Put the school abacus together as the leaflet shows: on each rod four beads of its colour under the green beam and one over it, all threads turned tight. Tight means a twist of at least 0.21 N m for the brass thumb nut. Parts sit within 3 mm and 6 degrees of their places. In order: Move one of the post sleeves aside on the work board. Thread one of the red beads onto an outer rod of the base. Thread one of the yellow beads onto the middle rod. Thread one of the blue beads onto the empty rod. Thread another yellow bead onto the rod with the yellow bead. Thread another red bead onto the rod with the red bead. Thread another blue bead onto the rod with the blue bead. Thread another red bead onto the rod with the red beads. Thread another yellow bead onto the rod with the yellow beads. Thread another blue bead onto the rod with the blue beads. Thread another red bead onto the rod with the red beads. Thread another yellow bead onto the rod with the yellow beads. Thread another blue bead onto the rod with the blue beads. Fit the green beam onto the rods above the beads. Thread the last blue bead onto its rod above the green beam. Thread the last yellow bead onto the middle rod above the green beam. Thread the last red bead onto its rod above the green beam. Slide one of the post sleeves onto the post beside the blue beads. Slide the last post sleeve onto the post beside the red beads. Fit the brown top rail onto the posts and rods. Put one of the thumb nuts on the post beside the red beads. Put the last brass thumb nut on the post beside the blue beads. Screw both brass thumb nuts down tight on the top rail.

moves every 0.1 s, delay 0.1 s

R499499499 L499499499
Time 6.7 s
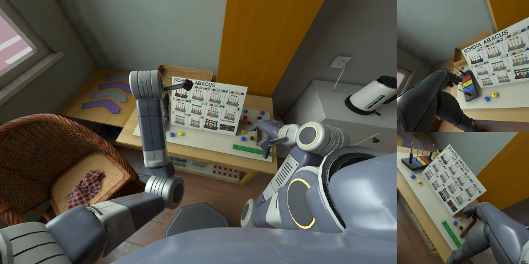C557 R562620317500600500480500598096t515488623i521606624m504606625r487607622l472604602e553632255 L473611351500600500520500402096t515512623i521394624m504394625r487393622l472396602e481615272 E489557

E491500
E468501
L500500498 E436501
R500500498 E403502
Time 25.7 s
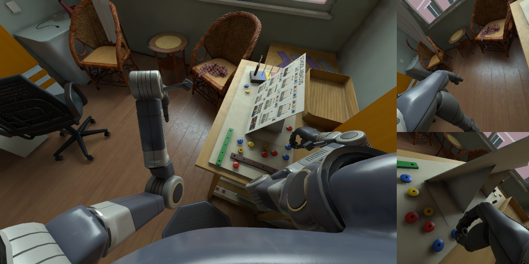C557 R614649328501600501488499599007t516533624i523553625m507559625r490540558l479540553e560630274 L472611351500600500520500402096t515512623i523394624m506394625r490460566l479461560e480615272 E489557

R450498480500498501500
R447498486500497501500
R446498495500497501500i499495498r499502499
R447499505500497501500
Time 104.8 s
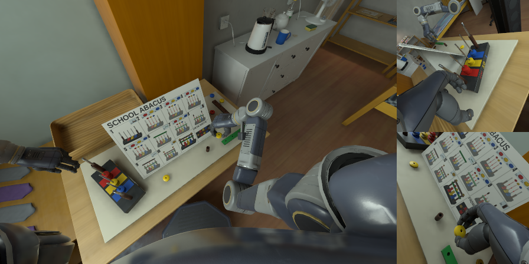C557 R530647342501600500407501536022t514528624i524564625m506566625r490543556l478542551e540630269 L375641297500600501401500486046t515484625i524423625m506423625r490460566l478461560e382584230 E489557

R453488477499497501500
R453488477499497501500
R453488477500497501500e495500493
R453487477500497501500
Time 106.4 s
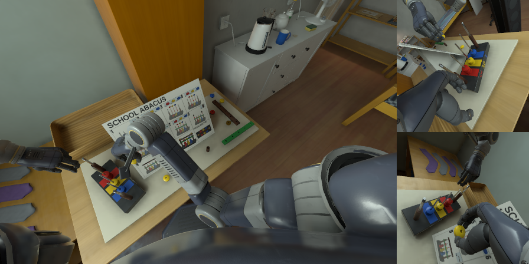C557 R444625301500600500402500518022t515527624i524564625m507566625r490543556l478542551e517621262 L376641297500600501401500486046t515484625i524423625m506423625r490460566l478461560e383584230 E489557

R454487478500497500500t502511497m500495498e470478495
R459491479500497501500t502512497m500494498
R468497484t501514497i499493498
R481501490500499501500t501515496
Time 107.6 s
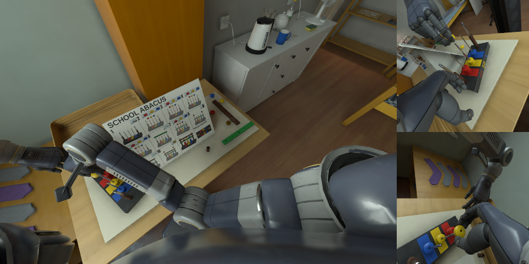C557 R418623289500600500401500512022t515527624i524565625m507566626r490543556l478542551e504612260 L376641297500600501401500486046t515484625i524423625m506423625r490460566l478461560e383584230 E489557

R501514499
R501520499
R501527499
R501532499
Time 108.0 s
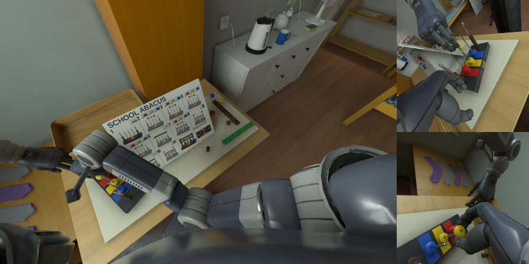C557 R418629289500600500401500512023t515527624i524565625m507566626r490543556l478542551e507614260 L376641297500600501401500486046t515484625i524423625m506423625r490460566l478461560e383584230 E489557

R502533499
R502530499
R501520499
R501508499
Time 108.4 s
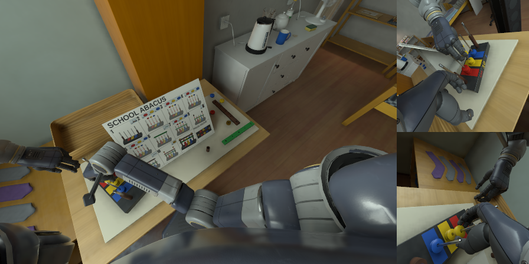C557 R418645289500600500401500512023t515527624i524565625m507566626r490543556l478542551e512618260 L376641297500600501401500486046t515484625i524423625m506423625r490460566l478461560e383584230 E489557

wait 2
R501499500
hold
Rt501505499i499497499m500498499
R501498499t499500500i500499500m500499500
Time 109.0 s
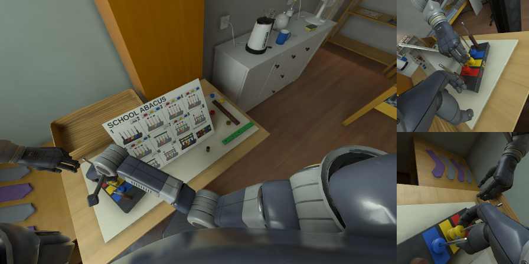C557 R418647289500600500401500512023t515527624i524565625m507566626r490543556l478542551e513619260 L376641297500600501401500486046t515484625i524423625m506423625r490460566l478461560e383584230 E489557

Rt500499500i500502500m500502500
Rt500497500i500503500m500503500
R501491499t500497500i500504500m500504500
R501475499t500493500i500508500m500508500r500499502l500499501
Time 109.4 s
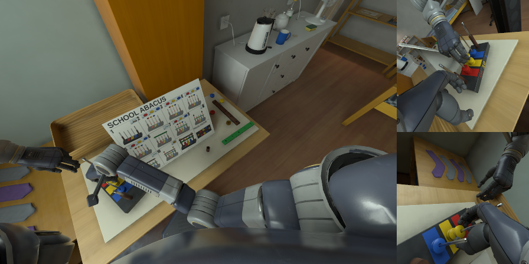C557 R418647289500600500401500512028t515525624i524567625m507568626r490543556l478542551e512619260 L376641297500600501401500486046t515484625i524423625m506423625r490460566l478461560e383584230 E489557

R501461499t500492500i500509500m500509500r501497503l501497503e486490499
R502452500i500507500r500498506l500499504e482486499
R507452502r500499504l501499503
R518459508500501500500r500500503l501500506
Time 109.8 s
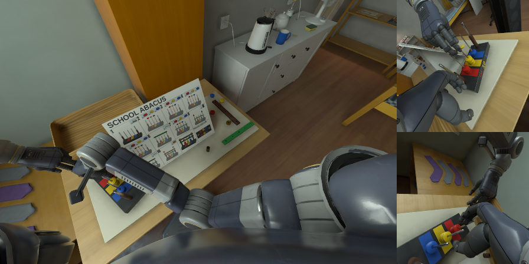C557 R418629289500600500401500512045t515517624i524576625m507577626r490540560l478540554e507615260 L376641297500600501401500486046t515484625i524423625m506423625r490460566l478461560e383584230 E489557

R531474515500502500500r500500502
R542491520500503500500r500500502
R548502523500504500500r500500502l500500501
R548504523500504500500r500500502
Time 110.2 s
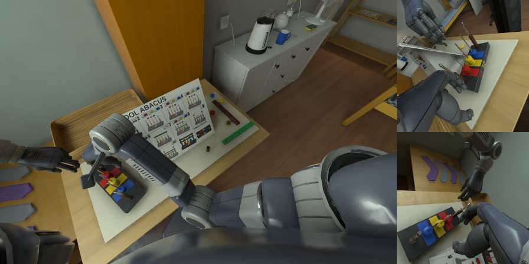C557 R433620296499600500401499516046t515516624i524577625m507578626r490540563l479540559e509616262 L376641297500600501401500486046t515484625i524423625m506423625r490460566l478461560e383584230 E489557

R548503523500503499500r500500502e518512503
R548503523500503499500e517510502
R548504523500503499500
R549504523500503499500
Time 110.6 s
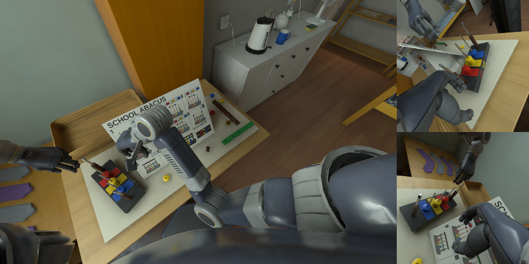C557 R453622307499600500402499521046t515516624i524577625m507578626r490540566l479539559e518622263 L376641297500600501401500486046t515484625i524423625m506423625r490460566l478461560e383584230 E489557

R549503523500504500500
R548503524500504500500
R548503524500503500500
R548503523500503499500
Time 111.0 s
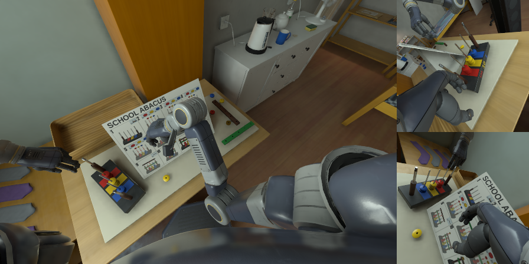C557 R474624317499600500404499527046t515516624i524577625m507578626r490540566l479539559e526626265 L376641297500600501401500486046t515484625i524423625m506423625r490460566l478461560e382584230 E489557

R548503523500504499500m499499499e506501507
R548503523500504500500e504500508
R548504523500503500500e504500511
R549504524500503499500
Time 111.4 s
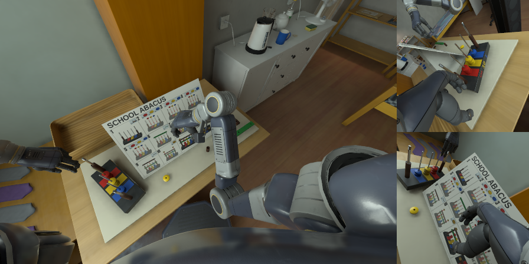C557 R492625326499600500405499531045t515516624i524577625m506577625r490540566l479539559e530627268 L376641297500600501401500486046t515484625i524423625m506423625r490460566l478461560e382584230 E489557

R548504525500504499500
R546505526500504500500
R543507528500505500500
R541510531500506500500
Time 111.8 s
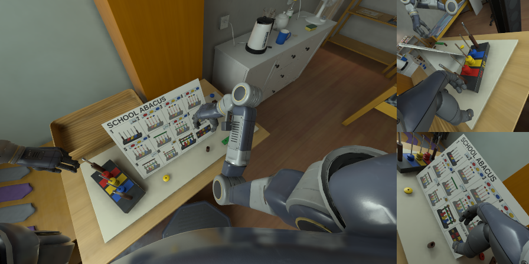C557 R515627339499600500407499537045t515516624i524577625m506577625r490540566l479539559e532626276 L376641297500600501401500486046t515484625i524423625m506423625r490460566l478461560e382584230 E489557

R538512534500506500500
R535515537500505499500e502490524
R530517540501505499500e502489525
R526519541501506500500
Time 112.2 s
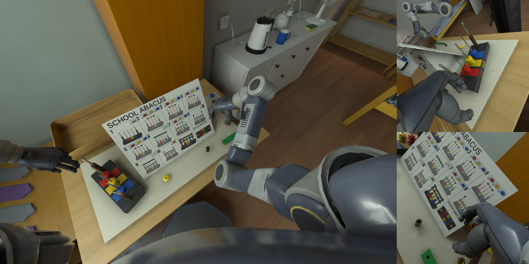C557 R531634355500600499411500545045t515516624i524577625m506577625r490540566l479539559e533623286 L375641297500600501401500486046t515484625i524423625m506423625r490460566l478461560e382584229 E489557

R522521542501507500500
R517522544501507499500
R513521541501506499500
R509518533501505500500
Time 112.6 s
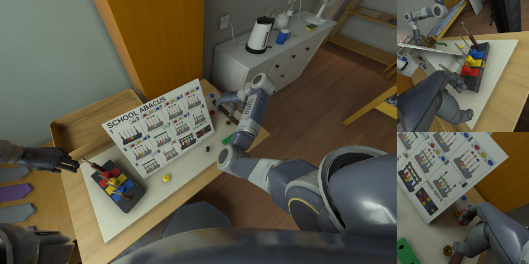C557 R540643374500600499415500553045t515516624i524577625m506577625r490540566l479539559e536617296 L375641297500600501401500486046t515484625i524423625m506423625r490460566l478461560e382584229 E489557

R505512521501504500500
R502504509
R500500501
hold
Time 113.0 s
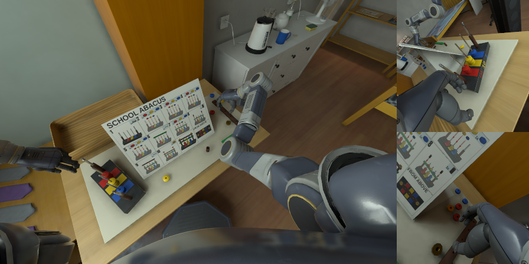C557 R542647382500600500418500557045t515516624i524577625m506577625r490540566l479539559e538614302 L375641297500600501401500486046t515484625i524423625m506423625r490460566l478461560e382584229 E489557

hold
hold
B500499501
B501494508
B504485522
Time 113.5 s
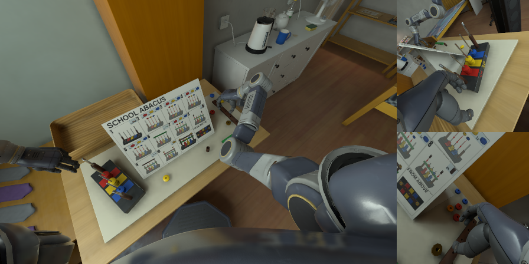C557 R542647382500600500418500557045t515516624i524577625m506577625r490540566l479539559e538614302 L375641297500600501401500486046t515484625i524423625m506423625r490460566l478461560e382584229 E489557

B508475538
B511466551
B513459561
B514455567
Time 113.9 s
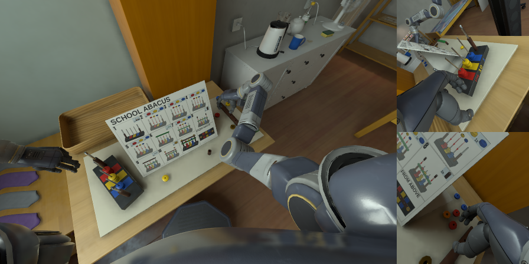C557 R542647382500600500418500557045t515516624i524577625m506577625r490540566l479539559e539614302 L376641297500600501401500486046t515484625i524423625m506423625r490460566l478461560e383584230 E489557

B514454569
B514455567
B513459561
B511466552
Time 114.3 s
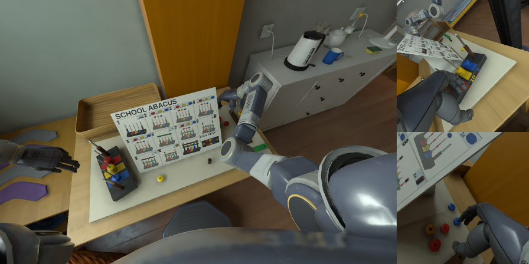C557 R541647382500600500418500557045t515516624i524577625m506577625r490540566l479539559e538614302 L375641297500600501401500486046t515484625i524423625m506423625r490460566l478461560e382584229 E489557

B508475539
B504484524
hold
hold
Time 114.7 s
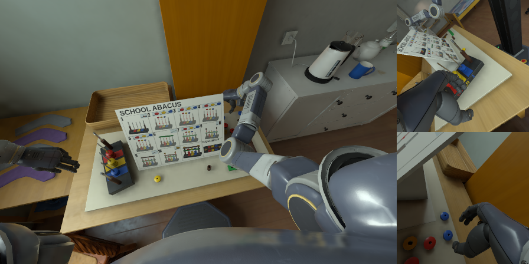C558 R541648381500600500418500557045t515516624i524577625m506577625r490540566l479539559e537614301 L375641296499600500401500486046t515484625i524423625m506423625r490460566l478461560e381584228 E489557

hold
hold
hold
hold
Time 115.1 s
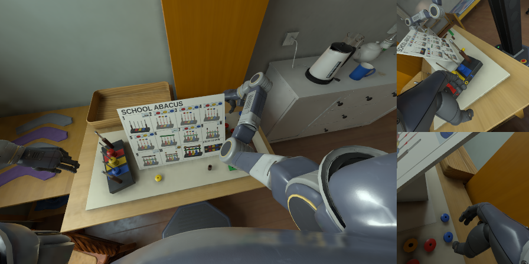C557 R542647382500600500418500557045t515516624i524577625m506577625r490540566l479539559e539614302 L376641297500600501401500486046t515484625i524423625m506423625r490460566l478461560e383584230 E489557

hold
hold
hold
hold
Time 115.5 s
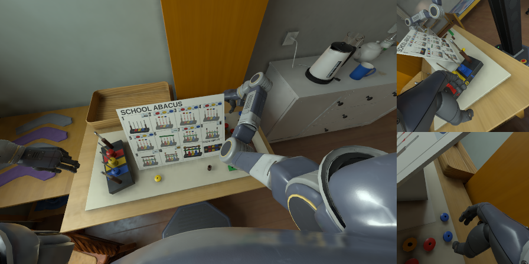C557 R541647382500600500418500557045t515516624i524577625m506577625r490540566l479539559e538614301 L375641297500600501401500486046t515484625i524423625m506423625r490460566l478461560e382584229 E489557

R502513500
R503526500
R503530500
R502526500
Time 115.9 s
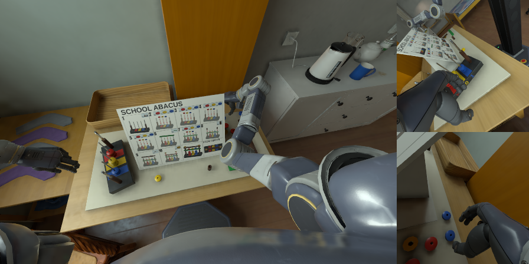C557 R542653382500600500418500557045t515516624i524577625m506577625r490540566l479539559e539615300 L375641297500600501401500486046t515484625i524423625m506423625r490460566l478461560e382584229 E489557

R501516499
hold
hold
hold
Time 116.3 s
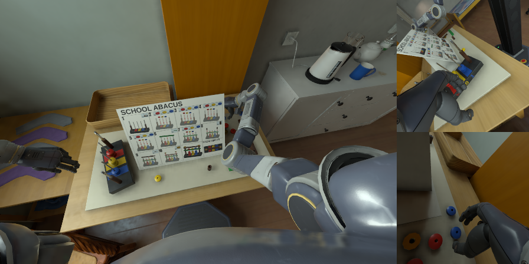C557 R542660382500600500418500557045t515516624i524577625m506577625r490540566l479539559e540617299 L375641297500600501401500486046t515484625i524423625m506423625r490460566l478461560e382584229 E489557

R501507499t500504500i500496500m500497500
R501514499t500512500i500488500m500489500
R501513499t500512500i500488500m500489500
R501509499t500511500i500494500m500489500
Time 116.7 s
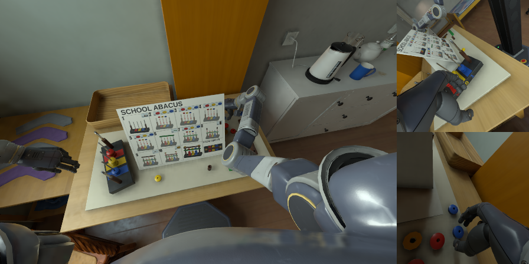C557 R542663382500600500418500557037t515520625i524572626m506573625r490540566l479539559e540617299 L375641297500600501401500486046t515484625i524423625m506423625r490460566l478461560e382584229 E489557

Rt500504500i500495500m500496500
R501502499t501502499i499497499m501500500
Rt501508497i499494498m500498498r500500499l500500499
Rt502515496i499493498m500495498r500500497l500500497
Rt502516496i499492498m500494498l501500497
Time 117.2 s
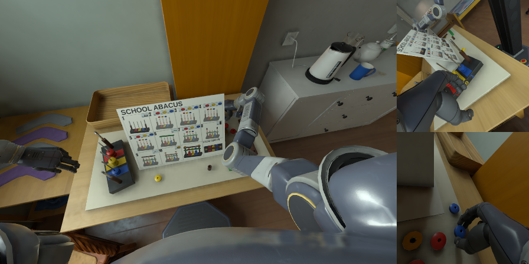C557 R542666382500600500418500557024t514526624i524565625m506566625r490540565l479539559e541617299 L375641297500600501401500486046t515484625i524423625m506423625r490460566l478461560e382584229 E489557

Rm500494498r500500497
Ri498491498r500500497l501501498
R501498499l500500498
R502487498r500500497l500500498
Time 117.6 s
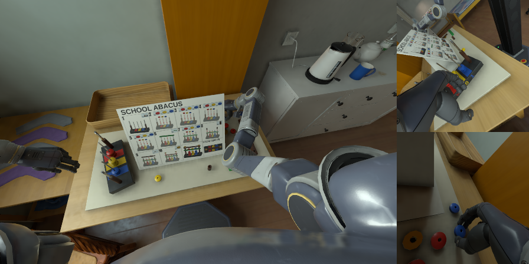C557 R542666382500600500418500557022t515528624i524565625m506565625r490540562l479540556e541617298 L375641297500600501401500486046t515484625i524423625m506423625r490460566l478461560e382584229 E489557

R503475496l500500498
R510471487r500501497l500501498
R518475476
R523479466e500509486
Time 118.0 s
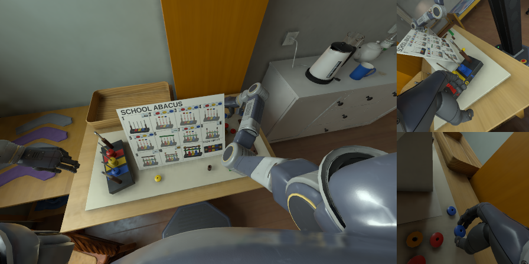C557 R544657379500600500418500557022t515528624i524565626m506565625r490540559l479540553e540618297 L375641297500600500401500486046t515484625i524423625m506423625r490460566l478461560e382584229 E489557

R525481459r500501499l500501498
R521480456
R516477455
R511474454499499500500r499501499
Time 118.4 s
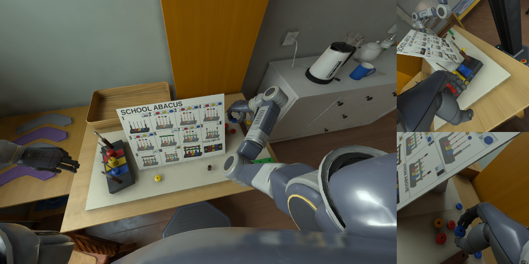C557 R553648363500600501418499557022t515528624i524565626m506565625r490541557l478541551e541623289 L375641297500600501401500486046t515484625i524423625m506423625r490460566l478461560e382584229 E489557

R507473456
R502477465
R498482474e517508484
R496485477499499500500e532511478
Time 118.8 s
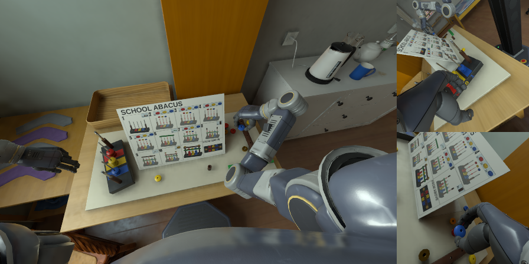C557 R556637345500600501417500556022t515528624i524565626m506565625r490542556l478542551e543626282 L375641297500600501401500486046t515484625i524423625m506423625r490460566l478461560e382584230 E489557

R492486475e533510476
R480483471500499501500e524507475
R467482469e514505476
R457485472
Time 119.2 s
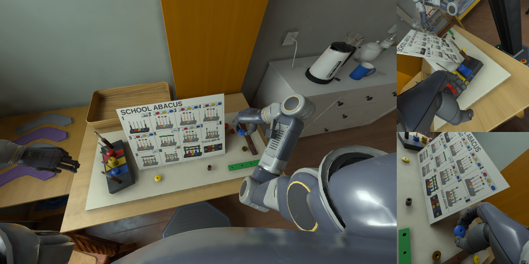C557 R552631336501600500417501556022t515528624i524565626m506565625r490542556l478542551e555631271 L375641297500600500401500486046t515484625i524423625m506423625r490460566l478461560e382584229 E489557

R453489478499499501500
R451492483
R451495486
R450497488
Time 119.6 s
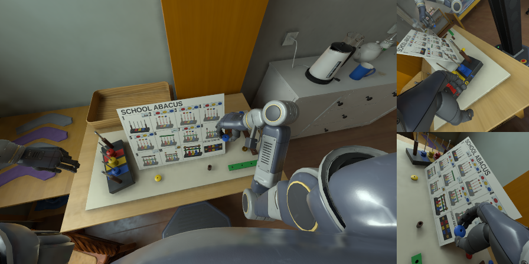C557 R531625324500600500416500555022t515528624i524565626m506565625r490542556l478542551e555632265 L375641297500600501401500486046t515484625i524423625m506423625r490460566l478461560e382584230 E489557

R450497489
R449496489
R449496489
R450497489
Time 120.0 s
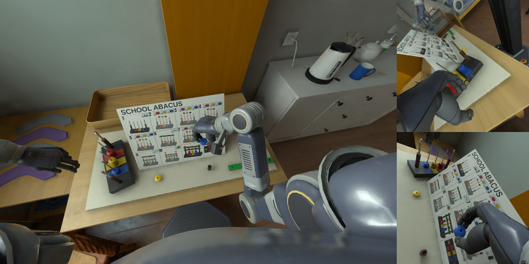C557 R508624320500600500416500555022t515528624i524565626m506565625r490542556l478542551e554632266 L375641297500600501401500486046t515484625i524423625m506423625r490460566l478461560e382584230 E489557

R450497489
R450497489
R450496489501499500500
R450496488
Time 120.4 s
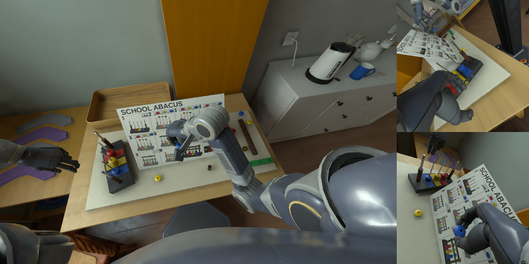C557 R485622315500600500416500555022t515528624i524565626m506565625r490542556l478542551e548630274 L375641297500600501401500486046t515484625i524423625m506423625r490460566l478461560e382584230 E489557

R449497488500500501500
R450497489
R450496489
R450496489
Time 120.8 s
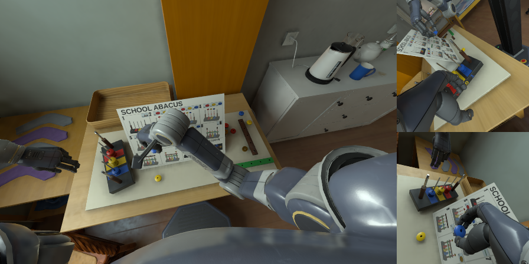C557 R462621310501600500416501554022t515528624i524565626m506565625r490542556l478542551e537625283 L376641297500600501401500486046t515484625i524423625m506423625r490460566l478461560e382584230 E489557

R450497489
R450497489
R450496489
R450496489500499501500
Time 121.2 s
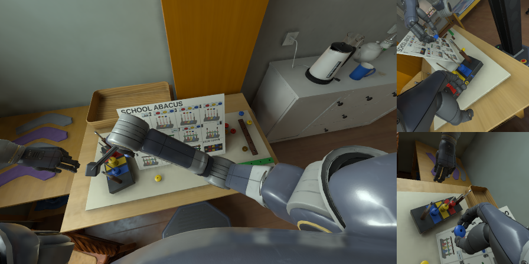C557 R442620306501600500416501554022t515528624i524565626m506565625r490542556l478542551e522617287 L376641297500600501401500486046t515484625i524423625m506423625r490460566l478461560e383584229 E489557

R453498490
R463502492
R476505495
R490504498
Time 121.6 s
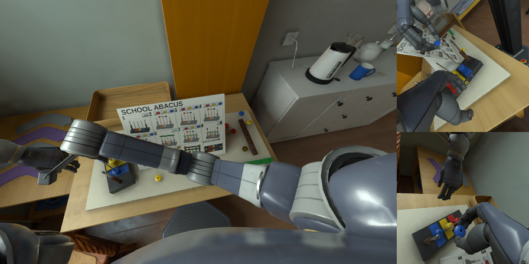C557 R419620301501600500416501553022t515528624i524565626m506565625r490542556l478542551e509607287 L376641297500600501401500486046t515484625i524423625m506423625r490460566l478461560e383584230 E489557

R499501500
hold
hold
R501507499
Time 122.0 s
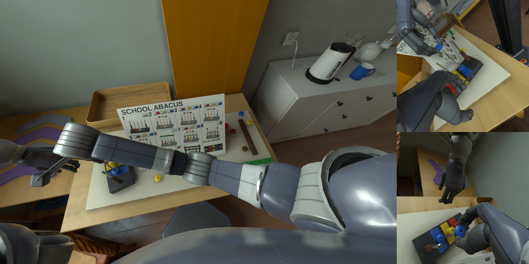C557 R416621301500600500416500554022t515528624i524565626m506565625r490542556l478542551e508606287 L376641297500600501401500486046t515484625i524423625m506423625r490460566l478461560e383584229 E489557

R501515499
R502515499
R502512499
R501516499
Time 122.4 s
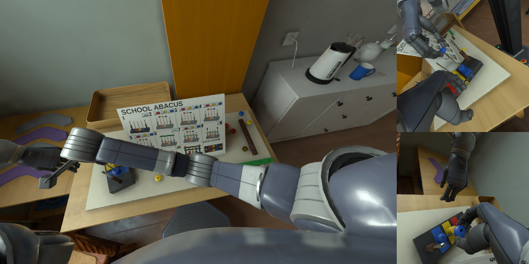C557 R416626301500600500415500553022t515528624i524565626m506565625r490542556l478542551e509608286 L376641297500600501401500486046t515484625i524423625m506423625r490460566l478461560e383584230 E489557

R501523499
R501530500
R501534499
R502531499
